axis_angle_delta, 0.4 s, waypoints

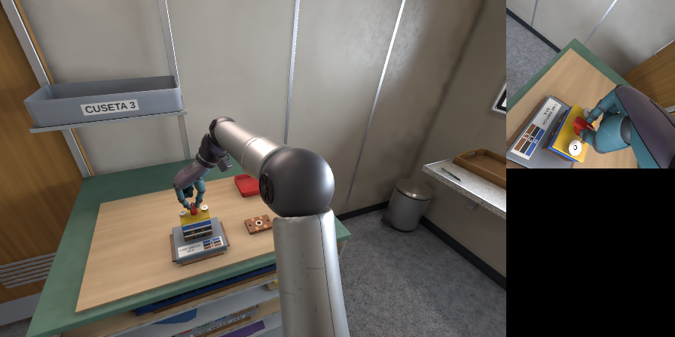R 588 106 149, 0 -1 -100, 0 100 -1, 0, tips 15 36 124, 16 58 126, 7 44 69, -10 41 61, -22 40 56. Base. Camera 28 124 626, 78 -29 -55, -34 -94 0

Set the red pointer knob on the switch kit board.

position: 0.0 0.0 1.5; rotation: 0.80 -0.60 0.00 0.7; gripper: 0.0; thumb: 0.3 2.9 -1.3; index: 0.6 -2.8 -1.4; middle: 0.0 0.0 -0.1; ring: 0.0 0.0 0.0; little: 0.0 0.0 0.0
base: 0.0 0.0 0.0
